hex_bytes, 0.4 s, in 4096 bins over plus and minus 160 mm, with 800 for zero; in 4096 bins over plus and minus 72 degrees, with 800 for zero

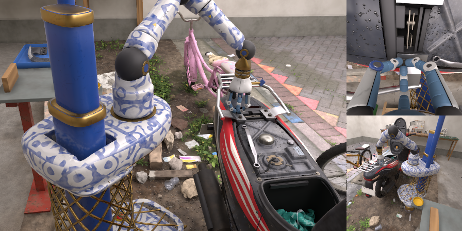R 281 655 1233, 0 100 -1, -30 -1 -95, 7, tips 0 -13 145, 8 7 144, -11 5 146. Base. Camera 705, 1 49 87, 100 -3 0

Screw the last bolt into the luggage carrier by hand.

80A7FA8048017FAB45FFF80080080080C7F4803800800800800800800
